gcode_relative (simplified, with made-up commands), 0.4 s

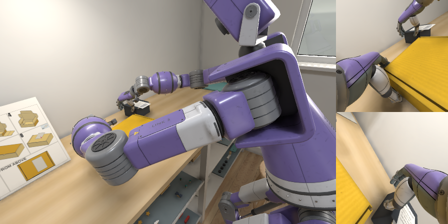R 724 -123 76, 24 -26 -94, 95 26 17, 52, tips 15 13 124, 21 80 125, 4 80 125, -13 81 122. L 644 109 34, -2 -31 -95, -84 52 -15, 79, tips 15 0 125, 21 -93 126, 4 -93 126, -13 -94 122. Base. Camera 55 566 516, 44 -77 -45, -88 -48 -4

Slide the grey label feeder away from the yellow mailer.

T1 G91 G1 X-0.9 Y-7.3 Z-25.5 A0.0 B0.0 C0.0 S51.6
T2 G91 G1 X0.0 Y0.0 Z0.0 A0.0 B0.0 C0.0 S78.0
